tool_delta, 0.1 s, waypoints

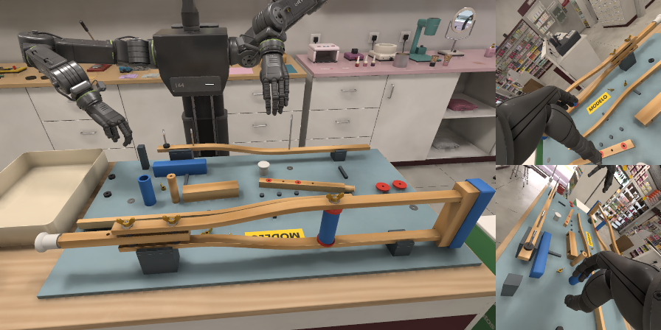R -376 379 707, 1 100 1, 91 -1 -40, 32, tips 13 17 104, 20 61 106, 5 62 105, -8 34 55, -18 33 50. L 49 260 676, 0 100 0, -7 0 100, 81, tips 13 10 103, 18 -89 104, 3 -90 105, -11 -90 102, -24 -88 86. Base. Camera 551, -1 55 83, 100 1 0

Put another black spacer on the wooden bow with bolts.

R439469591500499527501t500501500i500500500m500500500r500500500l500500499 L499500500 B500500500
